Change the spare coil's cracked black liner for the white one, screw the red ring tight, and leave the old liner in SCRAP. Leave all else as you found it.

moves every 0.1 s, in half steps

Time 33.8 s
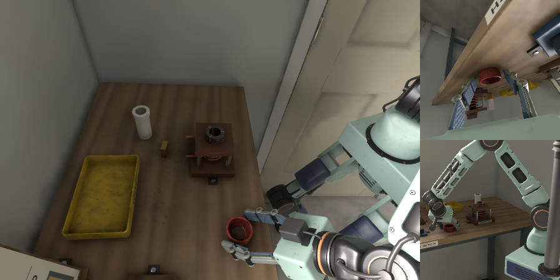C549 R525634302443570544440501420076e593521325

hold
hold
hold
hold
hold
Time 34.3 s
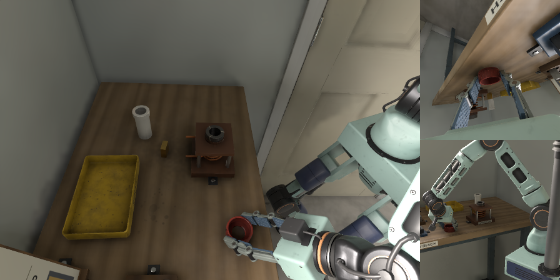C549 R525634302443570544440501420055e593521325

R500496500
R500490500498502500500
R500486502490502500500
R500484504478504500500
R500482506458508500500
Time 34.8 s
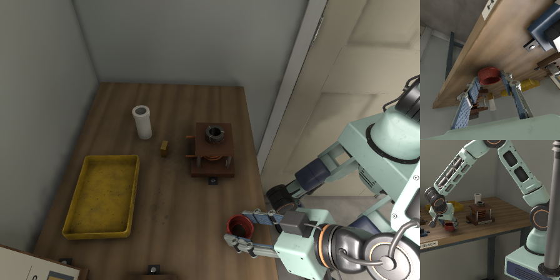C549 R525632302444573539438494421055e595518329

R498482506440514496500
R498482510430520492500
R498482510428524488500
R498484510436524484500
R496488510444522482500
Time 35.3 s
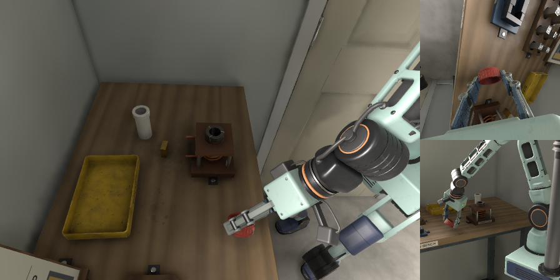C549 R525627305454589497423459450055e606507351

R494492508448522482500
R494496510452522480500
R494502512456520478500e476506562
R494504510458518476500e466512566
R496508510450522468500e448524586
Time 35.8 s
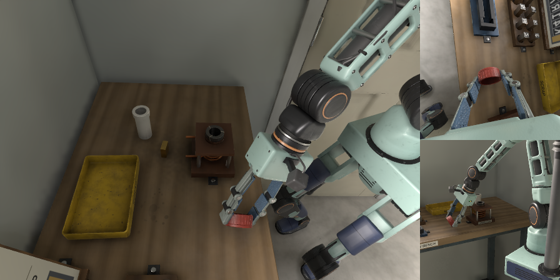C549 R524626308468588466409461486055e602507367

R496512510444524458500e432542610
R494510506446518456500
R494508504452514460500
R498510502466508470500
R500510502482504484500
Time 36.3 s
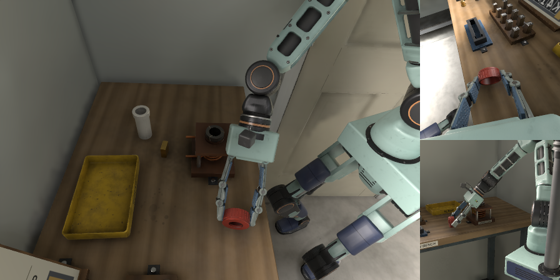C549 R523629310489573433401496512055e586521393

R502508500494502494500
R502508500
R500512500500500498500
R500514500
R500510500
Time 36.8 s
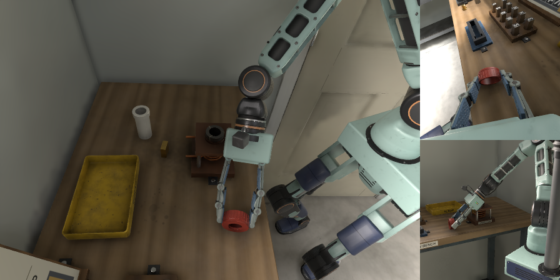C549 R523632310491572431401500512055e583524396

hold
hold
R500502500500500500521
hold
hold
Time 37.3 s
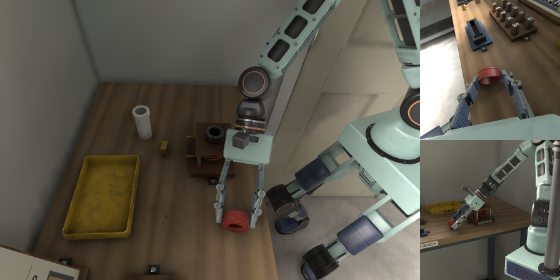C549 R523633310491571430401499513064e583524396

hold
hold
hold
R500500498506500500500
R500498496516500498500
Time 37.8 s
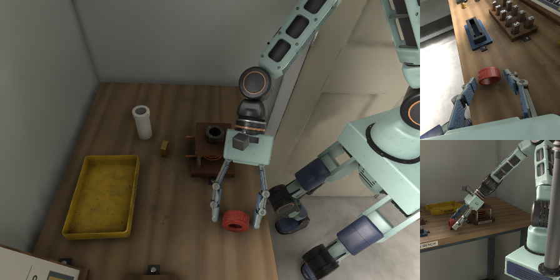C549 R523633310491574433401499513076e583523395

R500496492528500496500
R500494488540500494500
R502494488550500494500
R500494488552500494500
R500494488552500494500
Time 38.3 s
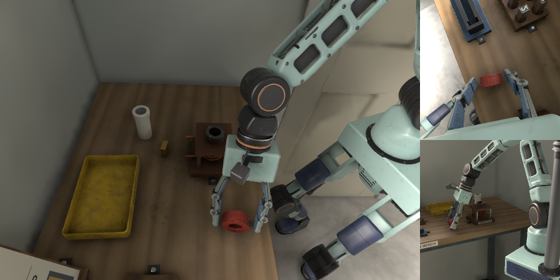C549 R523631307496594467401500512076e588514366

R498498490552502492500
R498498492548502494500
R498500494538500496500
R500500498526500498500
hold
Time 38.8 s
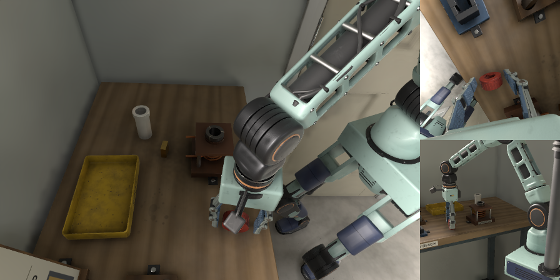C549 R522630305500600501401500513076e585517348

hold
R500500500
hold
R500500500500500500472
hold
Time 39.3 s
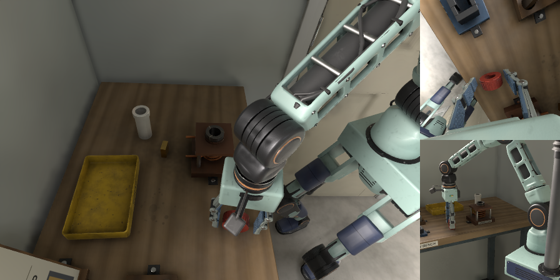C549 R522630305500600501401500514071e585517348

hold
hold
hold
hold
R500498500
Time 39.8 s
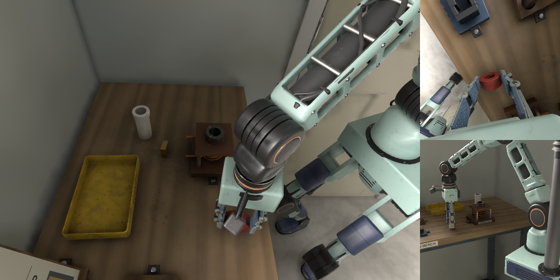C549 R522630305500600501401500514055e585517348

R500490500500500500504
R502482500492502504500
R502476502480506508500
R506472502466510512500
R510474502456512514500
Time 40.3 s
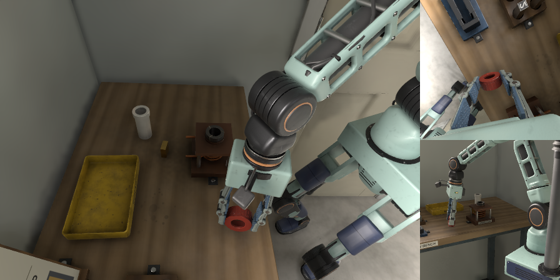C549 R523625305492598483402496519055e592512354

R514480502452514514500
R516494502450514512500
R514508502452514512500
R508516506456514510500
R506518506460510508500e476520584
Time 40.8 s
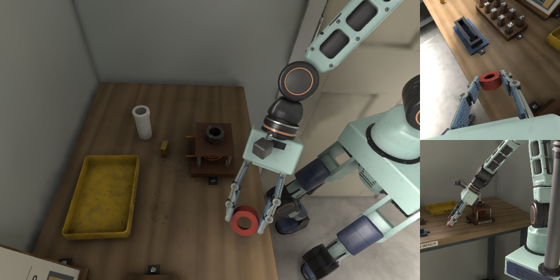C549 R527626306477581446406496534055e600508372

R502516506462508508500e464534602
R500514504468506506500e460548614
R500510504480504504500e470542586
R500508502e484522540
R502512498
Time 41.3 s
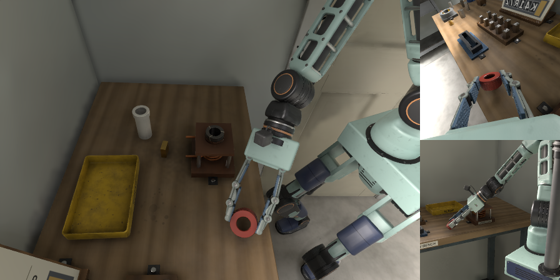C549 R527629307471568432407499538055e592517394

R500514500
R500510500
hold
hold
R500502500500500500509
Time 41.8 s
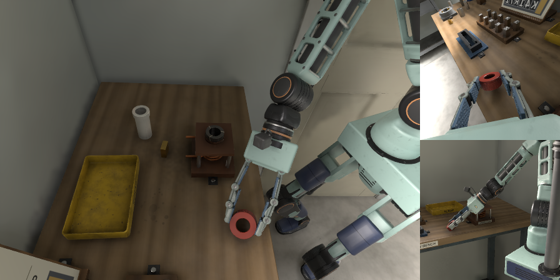C549 R527630307471568432407499538055e590519396

hold
R502502502
R502504504
R504506508
R504508508
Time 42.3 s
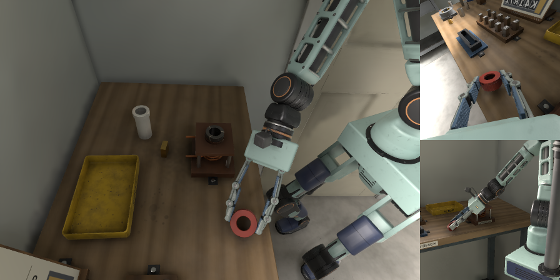C549 R528631308471567432407499538056e590520398

R504510508
R502510506
R502510506
R502510506
R502510506
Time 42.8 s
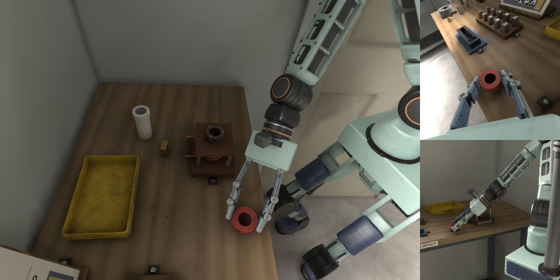C549 R529633310471567432407499538056e590521400

R502510504
R502508504
hold
hold
R500500500500500500500
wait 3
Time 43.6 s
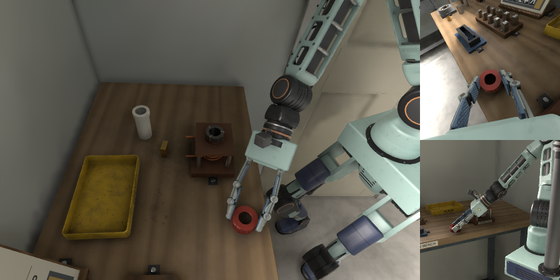C549 R529634311471567432407499538055e589523402

R500500500500500500516
hold
hold
hold
hold
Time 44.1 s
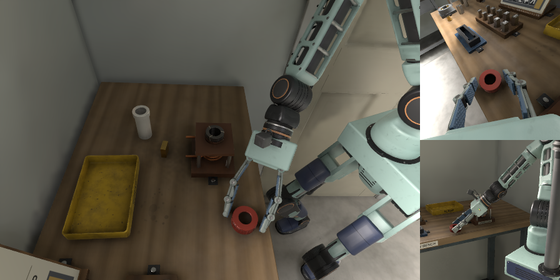C549 R529634311471567432407499538072e589523403

R500480500
R500450500
R500422500500504496500
R500406500498508490500
R498400506500518484500
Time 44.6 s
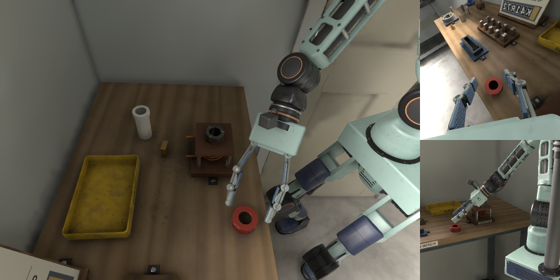C549 R529619311471568432409502541072e604509386

R494398516504532478500
R486416536510544476500
R476440560516550478500
R466464580518556480500
R464484588516558482500
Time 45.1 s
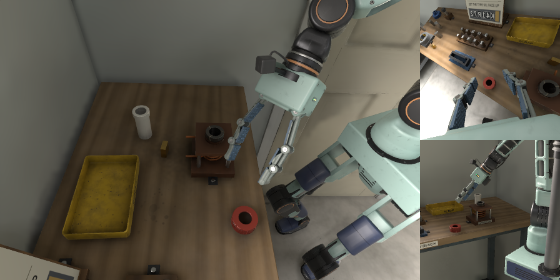C549 R524599324462581455435512575072e628501361

R462494592516558486500
R466498590516558488500
R466504590516556492500
R464512586516550498500
R470532568514536500500
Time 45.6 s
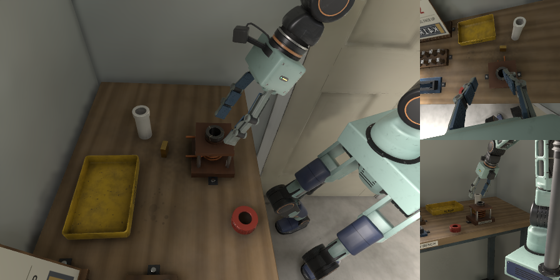C549 R515599349455589490483503598072e626501363

R480554542508520500500
R488560520504510500500e458508546
R496546506e470508532
R500528500
hold
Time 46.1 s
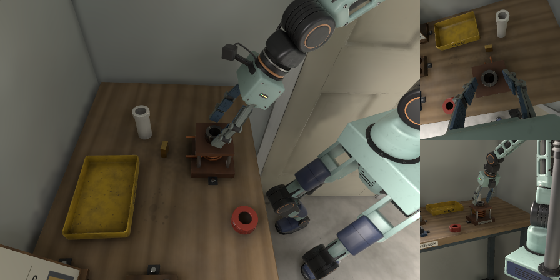C549 R512611354454589498492499600072e617503373

hold
hold
R500500500500500500465
hold
hold
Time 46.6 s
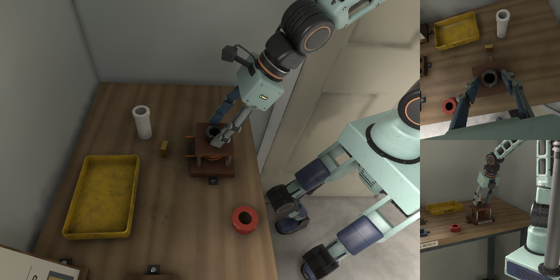C549 R512611354454589498492499600062e616503373

hold
hold
hold
R500500502
R500480502
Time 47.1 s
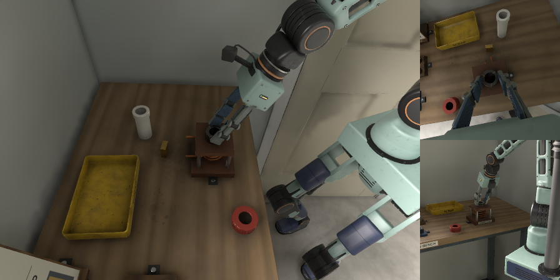C549 R512611354455589497492499600043e616503373

R500452502
R500430500
R500422500
R500420500
R500420498500498502500
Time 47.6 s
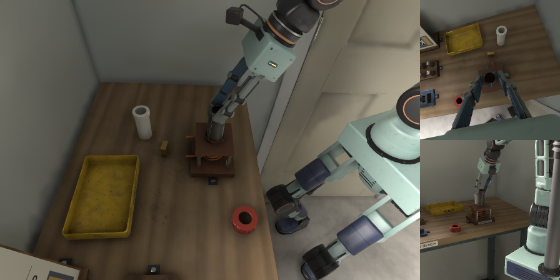C549 R512594355455589498493499600043e626501364

R488424494
R472434488
R444460480
R416484468
R400504462498498500500
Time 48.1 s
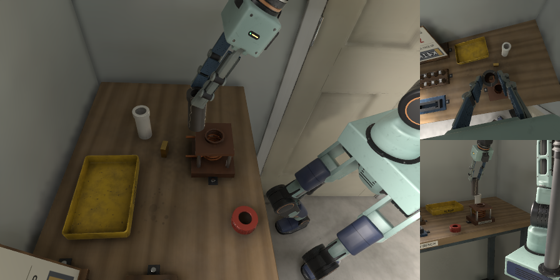C549 R498580349455589498492498600043e616503373

R398510460498496500500
R400510460500494502500
R402510462500494504500e394552510
R404512464500494504500
R402516464
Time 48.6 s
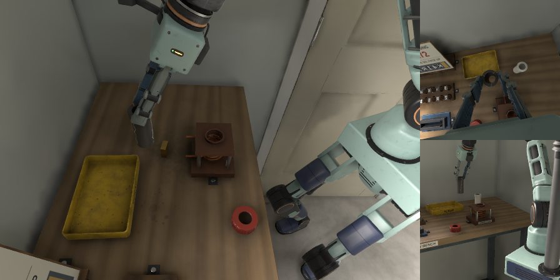C549 R470583339455589496487499599043e584517379

R408536464500496502500
R422556468500494502500
R440566476500494504500
R458570484498496504500
R476558492498496502500
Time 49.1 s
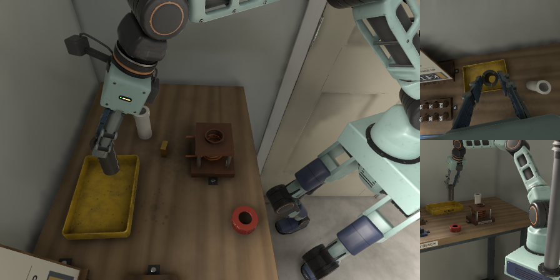C549 R453600332455589494484499599043e565534373

R484542496
R492522498e490514506
R498508498
hold
hold
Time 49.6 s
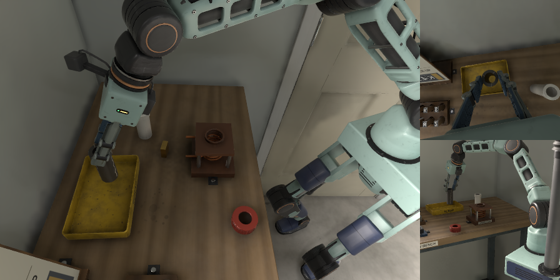C549 R451605331455589493483499599043e562537373

R500518500
R500536500502500500500
R500538498
R500524498502500500500
R502520500
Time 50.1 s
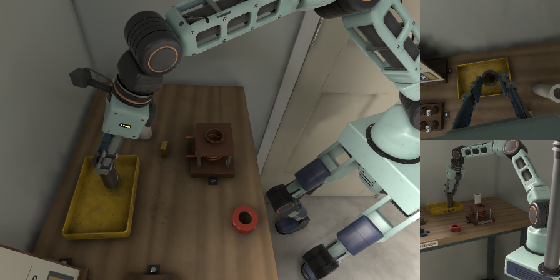C549 R451612331455589494483497598043e561539373

R500518500
R500508500
hold
hold
R500500500500500500500
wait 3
R500502500500500500529
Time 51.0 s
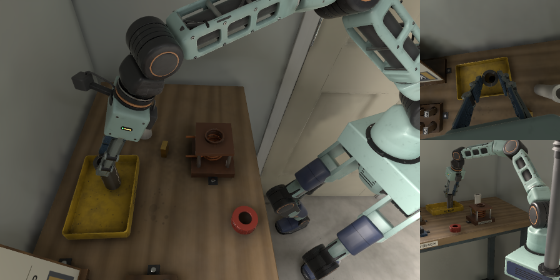C549 R451613331455589494483498598043e561539373

hold
hold
hold
hold
hold
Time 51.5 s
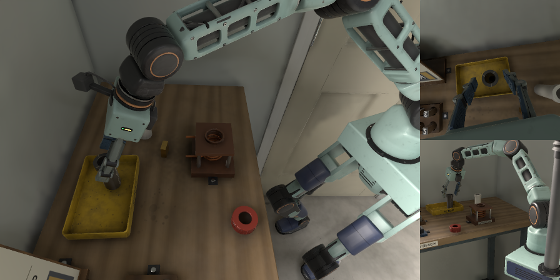C549 R451614331455589494483498598072e561539373

R502490500
R508466500
R514444508
R520430524500502498500
R524434548500506498500
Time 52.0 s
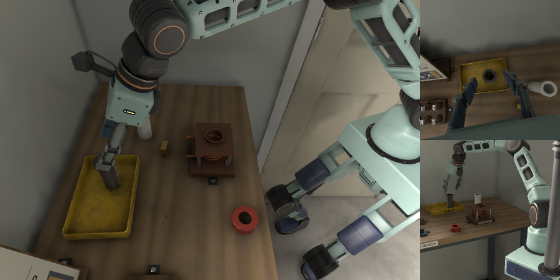C549 R454603333455589495483498599072e565534374

R524458572500508498500
R524482586500510498500
R522494594498514498500e534478546
R522496596498514500500e534480546
R520498594500514500500e532482538
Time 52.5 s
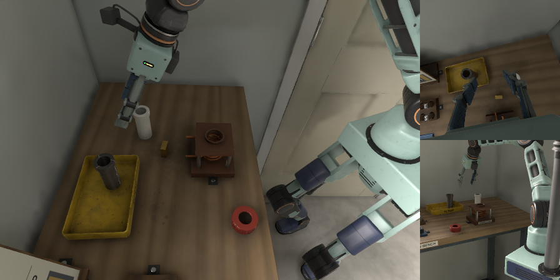C549 R461597357455589499494499600072e575526385

R518510584500514498500
R514530562498512498500
R510546542500510498500
R504542518
R502532504500502500500
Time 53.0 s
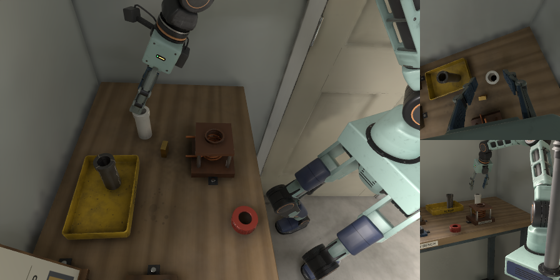C549 R464604372456590502503499600072e579525390

R500516500500502500500
hold
hold
hold
R498518502
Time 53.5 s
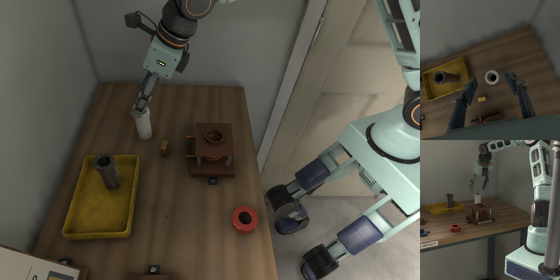C549 R464606372456590503504499600072e578525390

R498536504
R496540504
R496528502
R498516502
hold
